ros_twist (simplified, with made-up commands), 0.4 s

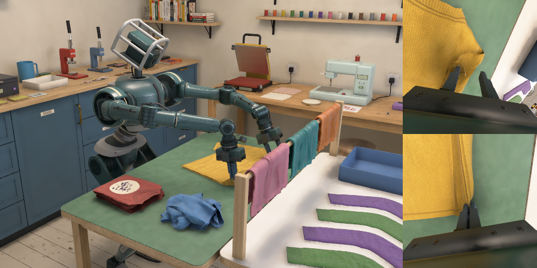R 642 -145 818, 17 0 -98, 98 1 17, 2. L 698 160 819, 45 1 -90, 90 1 45, 44. Base. Camera 1361 -1491 1534, -51 79 -33, 84 55 0

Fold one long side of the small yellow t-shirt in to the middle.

right_twist: {linear: {x: 0.000, y: 0.000, z: 0.000}, angular: {x: 0.00, y: 0.00, z: 0.00}}
right_gripper: {position: 0.001}
left_twist: {linear: {x: -0.027, y: 0.006, z: 0.093}, angular: {x: -0.10, y: 0.04, z: 0.18}}
left_gripper: {position: 0.044}
cmd_vel: {linear: {x: 0.000, y: 0.000}, angular: {z: 0.000}}
